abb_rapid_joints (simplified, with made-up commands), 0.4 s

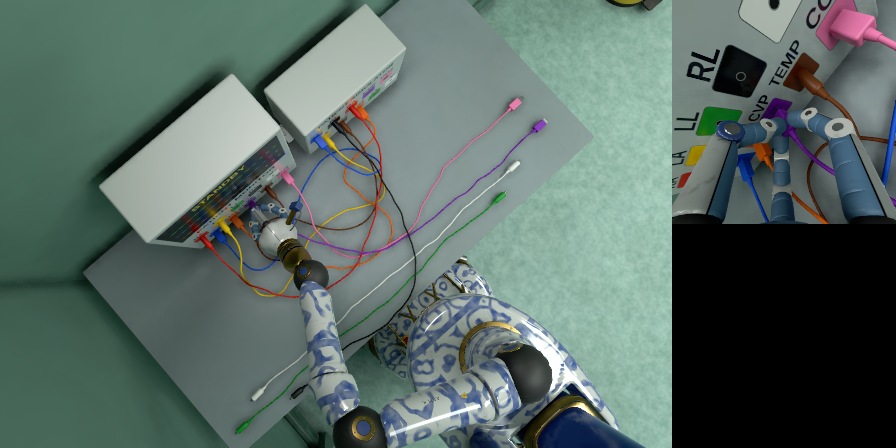R joints -70 72 -63 106 150 25 90, 672 187 60, 82 0 -57, -57 -4 -82, 7, tips 0 -6 142, 14 4 145, -14 4 145. Torso joints 563. Base. Camera 454 125 1274, 6 -5 -100, -66 -75 0
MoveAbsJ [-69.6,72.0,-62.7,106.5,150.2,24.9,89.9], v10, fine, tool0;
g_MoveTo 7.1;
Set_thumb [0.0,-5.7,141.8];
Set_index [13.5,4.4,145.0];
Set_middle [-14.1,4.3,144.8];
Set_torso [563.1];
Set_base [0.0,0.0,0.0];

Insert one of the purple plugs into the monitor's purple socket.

MoveAbsJ [-67.7,70.6,-61.4,105.2,148.4,24.5,90.5], v20, fine, tool0;
g_MoveTo 0.0;
Set_thumb [0.0,-2.6,139.8];
Set_index [-9.7,-2.9,131.2];
Set_middle [8.7,-2.9,132.0];
Set_base [0.1,0.0,0.0];
